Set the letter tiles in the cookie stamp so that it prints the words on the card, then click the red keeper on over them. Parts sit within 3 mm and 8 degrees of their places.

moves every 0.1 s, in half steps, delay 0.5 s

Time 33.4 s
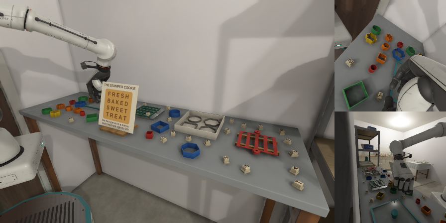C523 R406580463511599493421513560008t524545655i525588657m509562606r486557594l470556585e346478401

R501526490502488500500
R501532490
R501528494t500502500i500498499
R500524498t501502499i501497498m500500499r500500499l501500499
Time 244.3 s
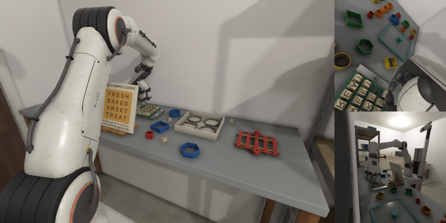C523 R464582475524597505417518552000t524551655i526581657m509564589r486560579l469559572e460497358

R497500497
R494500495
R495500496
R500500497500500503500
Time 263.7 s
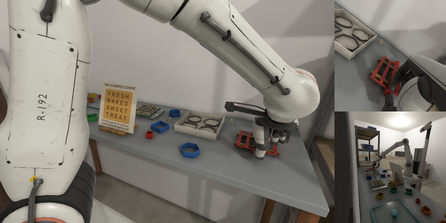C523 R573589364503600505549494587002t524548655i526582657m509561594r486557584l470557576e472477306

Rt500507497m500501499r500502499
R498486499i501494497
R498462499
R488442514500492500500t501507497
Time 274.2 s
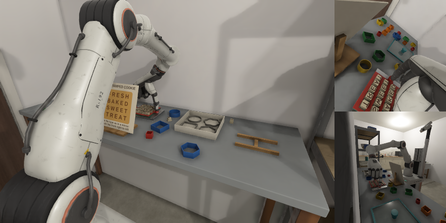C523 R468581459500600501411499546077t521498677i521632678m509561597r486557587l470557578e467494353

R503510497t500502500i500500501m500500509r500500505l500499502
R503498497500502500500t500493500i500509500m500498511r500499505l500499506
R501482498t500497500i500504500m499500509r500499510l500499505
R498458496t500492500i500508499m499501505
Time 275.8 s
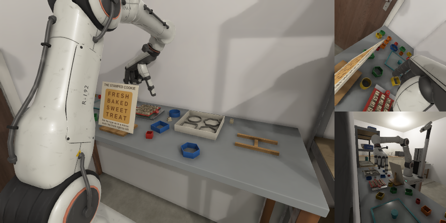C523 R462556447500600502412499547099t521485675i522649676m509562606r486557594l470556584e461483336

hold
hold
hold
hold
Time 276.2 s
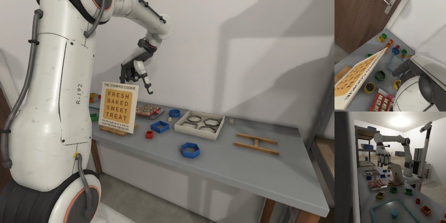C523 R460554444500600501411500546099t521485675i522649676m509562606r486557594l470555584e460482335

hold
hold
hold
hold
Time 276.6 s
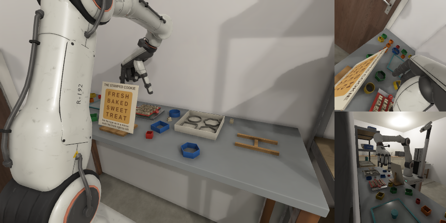C523 R460554444500600501411500546099t521485675i522649676m509562606r486557594l470555584e460482335

hold
hold
hold
hold
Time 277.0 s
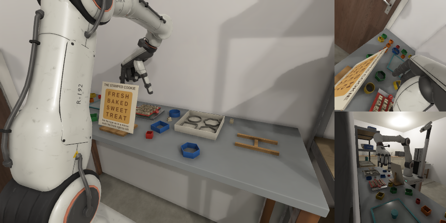C523 R460554444500600501411500546099t521485675i522649676m509562606r486557594l470555584e460482335

hold
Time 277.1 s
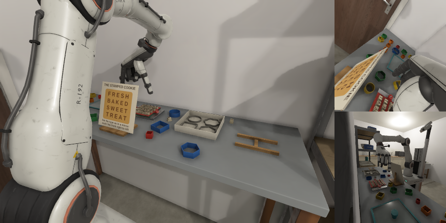C523 R460554444500600501411500546099t521485675i522649676m509562606r486557594l470555584e460482335

hold
hold
hold
hold
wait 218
done
